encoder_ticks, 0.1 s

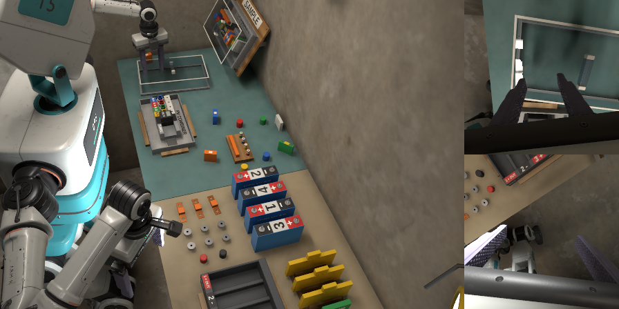R joints 101 81 -69 130 -67 112 -100, 289 -330 268, 0 0 -100, -42 -91 0, 128. L joints 69 114 -85 99 96 -74 101, 222 629 88, 0 0 -100, 89 45 0, 57. Torso joints 310. Base. Camera 421 -806 1187, 7 66 -75, 100 -4 6
3201,2965,1258,3532,1289,3326,908,128,2834,3349,1077,3177,3145,1203,3201,57,310,0,0,2048

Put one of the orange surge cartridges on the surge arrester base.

3200,2965,1257,3533,1288,3326,908,128,2837,3332,1062,3044,3170,1204,3110,57,311,0,0,2048
